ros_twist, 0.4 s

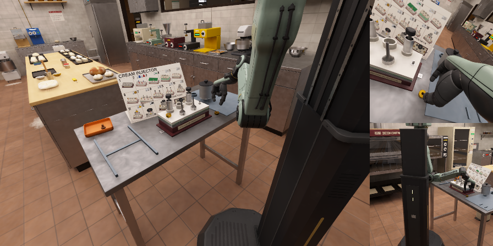R 190 -480 94, 14 11 -98, 61 -79 0, 24, tips 20 26 148, 20 86 150, 7 52 90, -13 48 80. Base. Camera 211 472 535, 16 -83 -53, -99 -15 -6

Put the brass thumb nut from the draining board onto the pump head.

twist: {linear: {x: -0.001, y: 0.001, z: -0.056}, angular: {x: 0.00, y: 0.00, z: 0.00}}
gripper: {position: 0.024}
thumb: {thumb_x: 0.000, thumb_y: 0.000, thumb_z: 0.000}
index: {index_x: 0.000, index_y: 0.000, index_z: 0.000}
middle: {middle_x: 0.000, middle_y: 0.000, middle_z: 0.000}
ring: {ring_x: 0.000, ring_y: 0.000, ring_z: 0.000}
cmd_vel: {linear: {x: 0.000, y: 0.000}, angular: {z: 0.000}}
